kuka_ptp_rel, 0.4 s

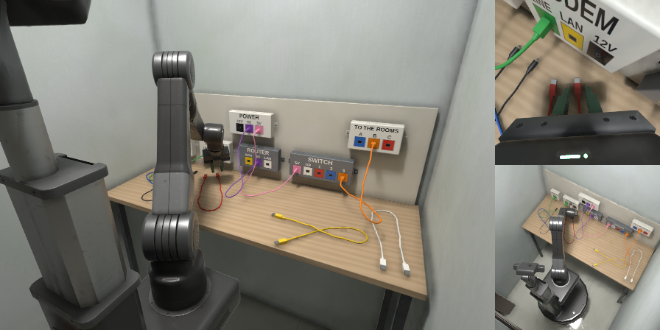R joints -28 38 87 6 27 -17, 606 235 46, 38 26 -89, 64 -76 5, 30. Torso joints 371. Base. Camera -345 -433 555, 81 43 -39, 46 -89 -2

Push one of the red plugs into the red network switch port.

PTP_REL {A1 1.11, A2 2.91, A3 -1.13, A4 5.78, A5 -1.22, A6 -5.32}
